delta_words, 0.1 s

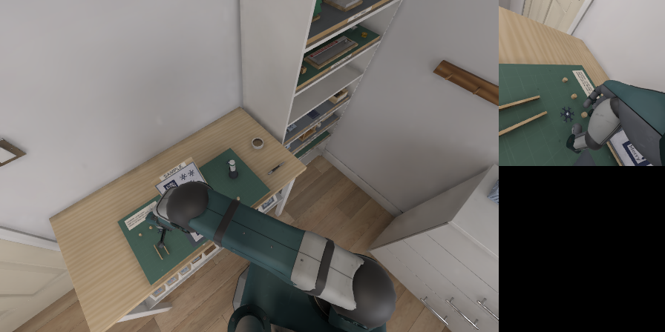R -372 931 248, 0 100 0, -91 0 42, 24, tips 16 20 107, 16 74 107, 6 44 74. Base. Camera 971, 0 86 50, 100 0 0

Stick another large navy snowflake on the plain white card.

R left 4 down 8 near 11 ccw 1 open 1t500500500i500500500m500500500 B500500500
